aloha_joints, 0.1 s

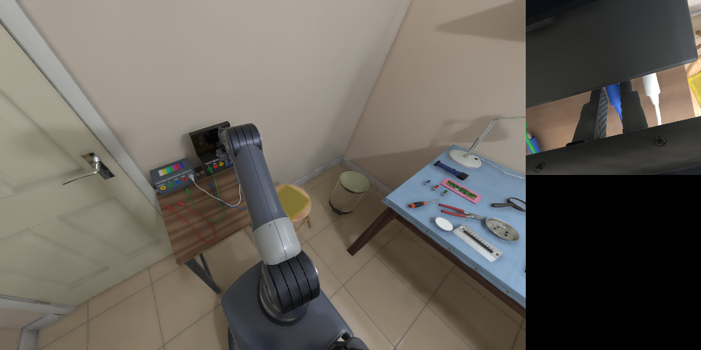R joints 11 67 47 3 51 -13, 728 -122 60, 26 -1 -96, 0 -100 1, 16. Torso joints 518. Base. Camera 9 110 743, 57 -37 -73, -54 -84 0
[0.196, 1.176, 0.816, 0.058, 0.884, -0.223, 0.15, 0.518, 0.000, 0.000, 0.000]

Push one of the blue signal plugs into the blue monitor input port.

[0.196, 1.174, 0.820, 0.058, 0.883, -0.223, 0.22, 0.518, 0.000, 0.000, 0.000]
